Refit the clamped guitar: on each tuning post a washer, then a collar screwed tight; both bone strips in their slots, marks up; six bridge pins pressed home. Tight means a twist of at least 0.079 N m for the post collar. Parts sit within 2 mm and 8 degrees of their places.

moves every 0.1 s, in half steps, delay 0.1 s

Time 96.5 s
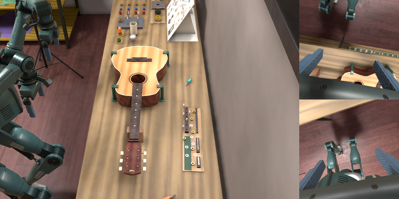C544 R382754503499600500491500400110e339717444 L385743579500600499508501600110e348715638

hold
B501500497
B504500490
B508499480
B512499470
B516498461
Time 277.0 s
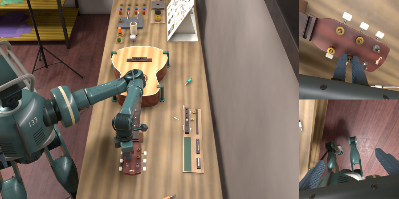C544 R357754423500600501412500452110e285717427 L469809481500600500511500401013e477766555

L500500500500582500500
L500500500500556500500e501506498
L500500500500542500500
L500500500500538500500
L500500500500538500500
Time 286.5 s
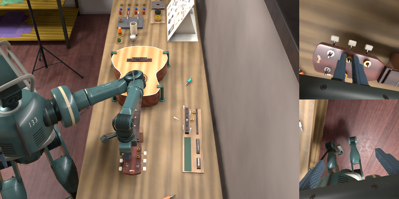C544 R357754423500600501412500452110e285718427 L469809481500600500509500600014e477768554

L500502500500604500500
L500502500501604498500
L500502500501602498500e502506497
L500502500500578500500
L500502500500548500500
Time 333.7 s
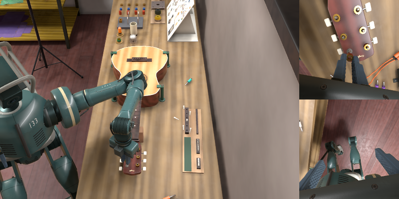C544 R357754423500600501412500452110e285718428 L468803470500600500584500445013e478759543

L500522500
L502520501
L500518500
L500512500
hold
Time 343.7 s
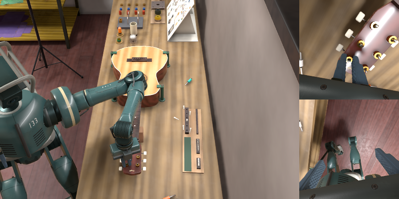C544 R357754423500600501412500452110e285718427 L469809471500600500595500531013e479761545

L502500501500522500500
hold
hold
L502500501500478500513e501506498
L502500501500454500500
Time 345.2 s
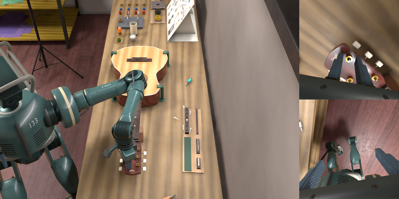C544 R357754423500600501412500452110e285718428 L469809471500600500446500584026e478760545

L498500499500380500500e500498500
L500500500500378500500
L502500501500378500500
L500500500500378500500
L500500500500378500500e498498499
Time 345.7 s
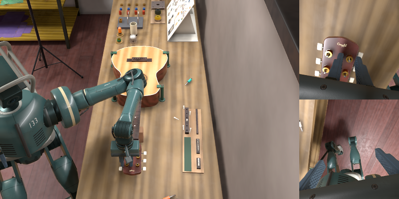C544 R357754423500600501412500452110e285718427 L469809471500600500401500490026e478758545

L500500500500378500500
L500500500500380500500
L500498500501378498500
L500500500500378500500e498494499
L500500500500378500500
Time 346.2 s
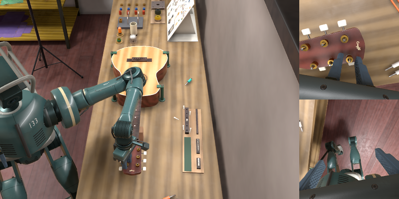C544 R357754423500600501412500452110e285718428 L469809471500600500466500406026e477756545

L500502500500380500500
L500500500500380500500e498494499
L500500500500378500500
L500500500500386500500
L500500500500428500500
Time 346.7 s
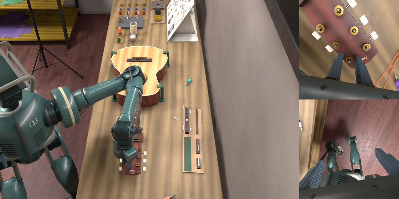C544 R357754423500600501412500452110e285718428 L469809471500600500560500420026e477754545

L500500500500472500500
hold
hold
L500500500500520500482e503508499
L500500500500544500500
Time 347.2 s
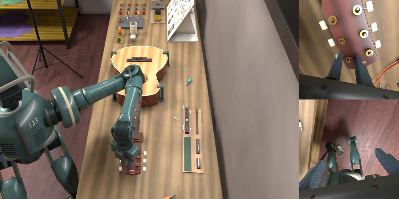C544 R357754423500600501412500452110e285718427 L469809471500600500582500443026e476753545

L500500500500574500500
L500500500500598500500
L500500500500610500500e504512498
L500500500500612500500
L500500500500614500504
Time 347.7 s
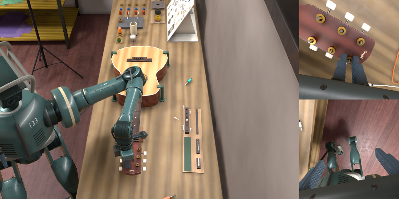C544 R357754423500600501412500452110e285718427 L469809470500600500517500401013e477755545

L500500500500612500500
L500500500500612500500e503510499
L499500502500614500500
L499500502500614500500
L501500503500612500500
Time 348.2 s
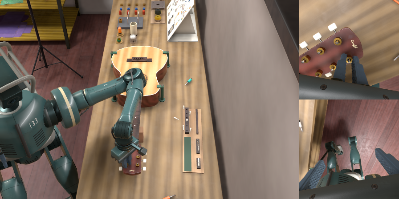C544 R357754423500600501412500452110e285718428 L469809470500600500424500435013e478757545

L501500503500612500500e503508499
L501500503500608500500
L501500503500582500500
L502500501500554500500
L502500501501540498500
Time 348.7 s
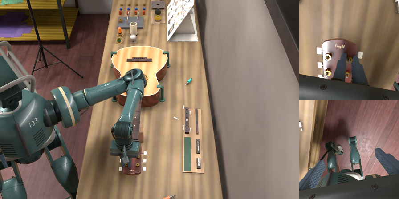C544 R357754423500600501412500452110e285718427 L469809470500600500401500513013e478758545

L502500501501538498500
L501500503500538500500
L501500503500542500500e502508501
L502500501501566498500
L502500501501594498500
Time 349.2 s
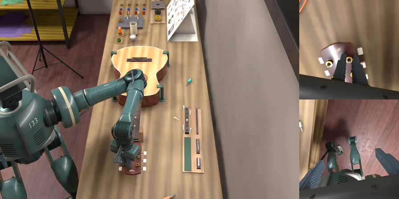C544 R357754423500600501412500452110e285718427 L469809470500600500416500554013e478759545

L502500501500610500500
L502500501500612500500e502510501
L502500501500612500500
L502500501500610500500
L502500501500612500500
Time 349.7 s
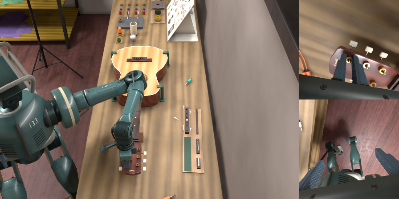C544 R357754423500600501412500452110e285718428 L469809470500600500498500600013e478760545

L502500501500608500500e503508499
L502500501500582500500
L502500501500554500500
L502500501500542500500
L502500501500538500500
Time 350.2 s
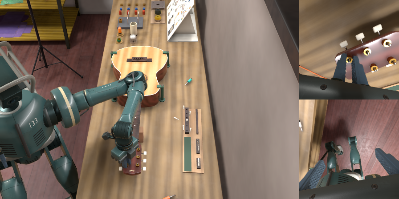C544 R357754423500600501412500452110e285718428 L469809470500600500567500574013e479761545

L502500501500536500500
L502500501500540500500
L502500501500566500500
L502500501500588500500
L502500501500564500500
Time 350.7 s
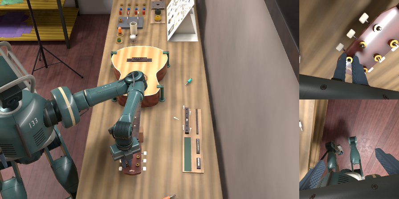C544 R357754423500600501412500452110e285718427 L469809470500600500594500534013e479761545

hold
hold
hold
L502500501500480500512e501506498
L502500501500456500500
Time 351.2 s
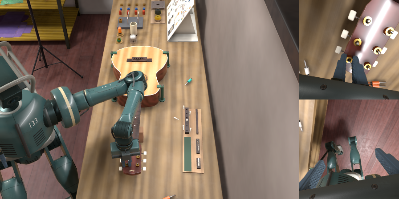C544 R357754423500600501412500452110e285718427 L469809470500600500599500516013e479761545

L502500501500422500500
L500498500500394500500
L498500499500380500500
L498500499500380500500e501502498
L500500500500380500500
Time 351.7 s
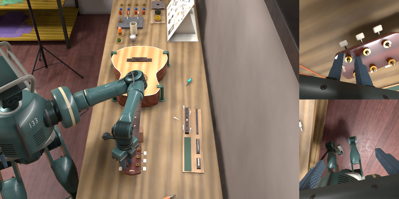C544 R357754423500600501412500452110e285718428 L469809471500600500562500578025e479760545

L500500500500380500500
L500500500500380500500
L500500500500380500500
L500500500500378500500e499498502
L500500500500378500500
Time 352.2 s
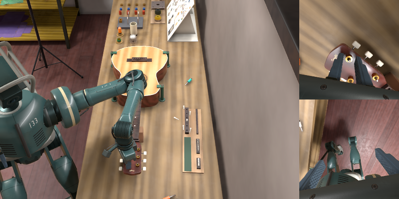C544 R357754423500600501412500452110e285718428 L469809471500600500449500586025e478759545

L500500500500378500500
L500500500498380499500
L500500500500380500500e500498500
L500500500500380500500
L500500500500378500500
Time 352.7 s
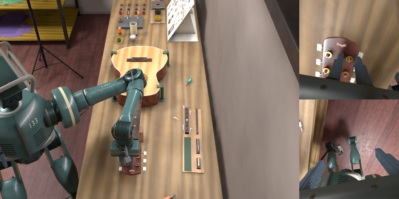C544 R357754423500600501412500452110e285718428 L469809471500600500400500503025e478758545

L500500500500378500500
L500500500500380500500e498496499
L500500500500378500500
L500500500500378500500
L498500499500378500500e498494499
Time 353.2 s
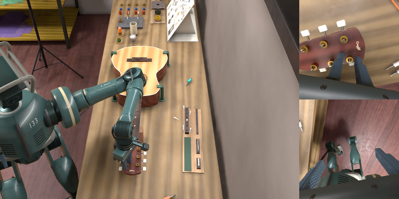C544 R357754423500600501412500452110e285718427 L469809471500600500462500407025e477757545

L498500499500378500500
L500500500500380500500
L500500500500380500500e498494499
L500500500500386500500
L500500500500428500500
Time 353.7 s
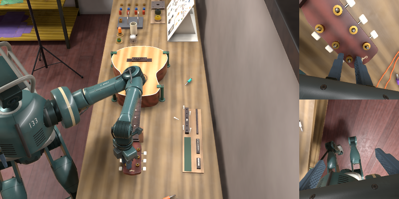C544 R357754423500600501412500452110e285718428 L469809470500600500558500418025e477755545

L500500500500474500500
hold
hold
L500500500500520500483
L500500500500542500500
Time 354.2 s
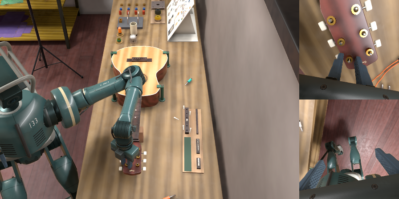C544 R357754423500600501412500452110e285718428 L469809471500600500580500440024e477754545

L500500500500570500500
L500500500500592500500e503510499
L500500500502604501500
L500500500500608500494
L500500500500606500500e504510498
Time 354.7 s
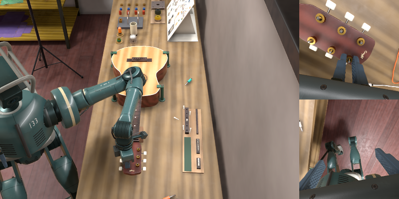C544 R357754423500600501412500452110e285718428 L469809470500600500517500401014e477755545

L500500500500600500500
L502500501500576500500
L502500501500552500500
L502500501500538500500
L500500500500536500500
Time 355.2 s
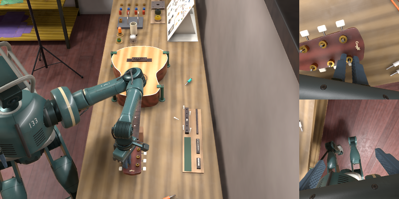C544 R357754423500600501412500452110e285718428 L469809470500600500452500412014e478757545

L500500500500534500500
L502500501500538500500
L502500501500564500500
L502500501500590500500e503510499
L502500501500602500500
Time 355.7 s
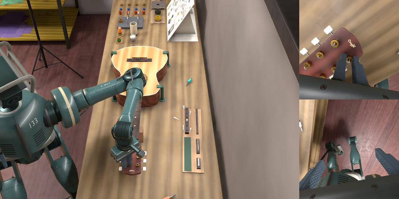C544 R357754423500600501412500452110e285718427 L469809470500600500416500446014e478757545

L502500501500606500500
L502500501500606500500
L502500501500606500500e503510499
L502500501500606500500
L502500501500604500500
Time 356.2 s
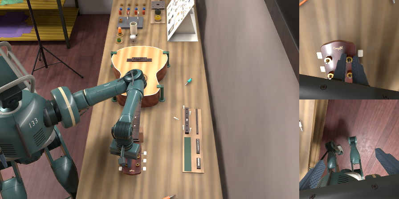C544 R357754423500600501412500452110e285718428 L469809470500600500405500530014e478759545

L502500501500606500500
L502500501500606500500
L502500501500606500500e503510499
L502500501500606500500
L502500501500606500500
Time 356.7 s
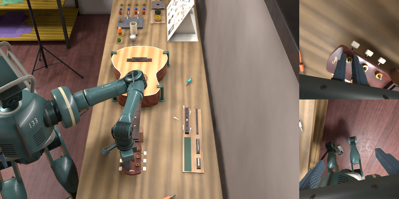C544 R357754423500600501412500452110e285718428 L469809470500600500479500598014e478760545

L502500501500604500500
L502500501500588500500
L502500501500570500500
L502500501500562500500
L502500501500560500500e502508501
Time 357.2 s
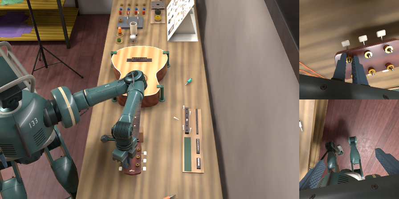C544 R357754423500600501412500452110e285718427 L469809470500600500556500583014e479760545

L502500501500560500500
L502500501500560500500
L502500501500560500500
L500500500500482500500
hold
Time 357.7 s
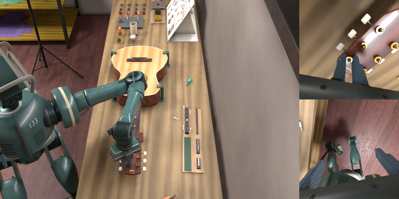C544 R357754423500600501412500452110e285718428 L469809470500600500589500546014e479761545

hold
hold
hold
L500500500500526500500
L500500500500546500500
L500500500500536500500
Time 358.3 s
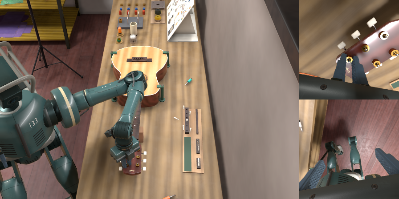C544 R357754423500600501412500452110e285718428 L469809470500600500582500557014e479761545

L500500500500516500500
hold
L500500500500502500500
L500500500500500500510
hold
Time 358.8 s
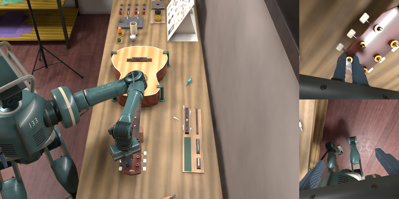C544 R357754423500600501412500452110e285718428 L469809470500600500590500543014e479761545

L500496500
L500480500
L506462502500494500500e500498500
L539458509500462500500
L576470516500426500500
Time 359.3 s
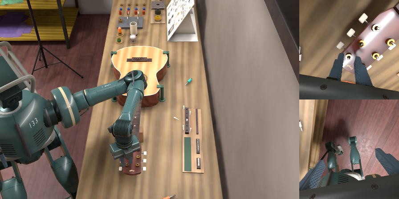C544 R357754423500600501412500452110e285718428 L469807470500600500590500543024e479760545

L598492521500406500500
L606508524500398500500
L606520524500400500500
L606526524501400498500e503512499
L606530524501400498500e503510495
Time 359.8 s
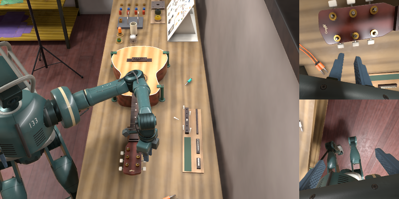C544 R357754423500600501412500452110e285718428 L493803476499600500530501596024e478762548

L606532524501398498500e504504486
L605532523501400498500e504498479
L605534523501400498500
L606536521501398498500
L603536522501400498500e507486442
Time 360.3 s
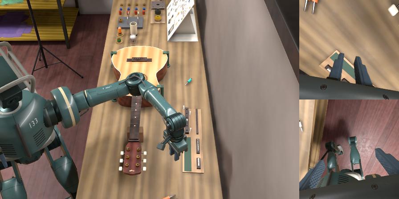C544 R357754423500600501412500452110e285718428 L519810481499600500449500586024e479763543

L595534519499408497500e506486432
L582532518501420496500e506494425
L559528512502440497500e502506435
L537522505501460498500e502514453
L516512501499480497500e503506481
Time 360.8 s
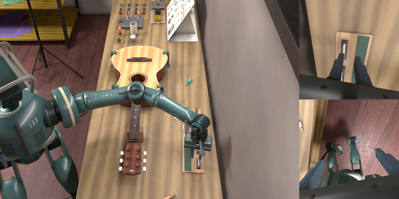C544 R357754423500600501412500452110e285718428 L544820487499600500401499516024e481761526

L506506499
L501500498
L500500500500502500500
hold
L500502500500500500492
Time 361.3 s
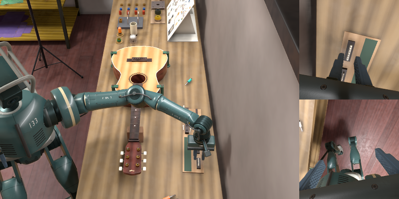C544 R357754423500600501412500452110e285718428 L546821487500600500400500507024e481762523

L501512496
L502522494
L501524496
L498522499
L499518502
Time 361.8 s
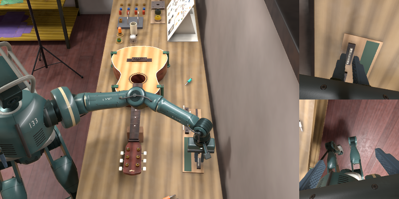C544 R357754423500600501412500452110e285718428 L547825486500600500400500507016e481764522

L500514500
L500508500
hold
hold
hold
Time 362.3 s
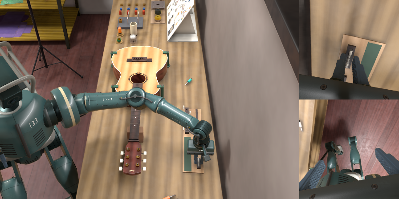C544 R357754423500600501412500452110e285718428 L546828486500600500400500507016e481765523

L500500500499500502484
hold
hold
hold
hold
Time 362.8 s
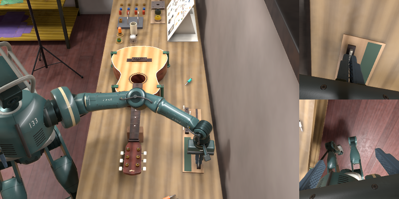C544 R357754423500600501412500452110e285718428 L546828486500600499400500507004e481765523

hold
hold
Le498490492
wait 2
L500480500e496478488
L497458501501496498500e494466494
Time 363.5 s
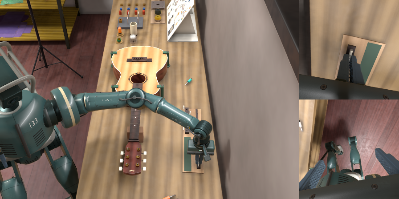C544 R357754423500600501412500452110e285718428 L546828486499600499400499507004e481764521

L476438504501480498500
L449436512502460501500
L428444520500448500500e479444594
L413458520500442500500e475462603
L403468520500438500500e472472598
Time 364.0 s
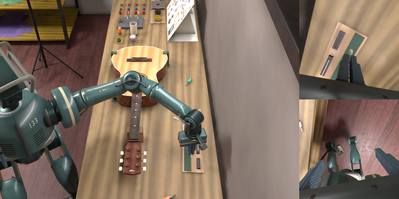C544 R357754423500600501412500452110e285718428 L535813489500600500403500477004e477750533

L399468523500436500500
L398468524500436500500
L398468524502436501500
L398470524502436501500
L398472524502436501500e445452548
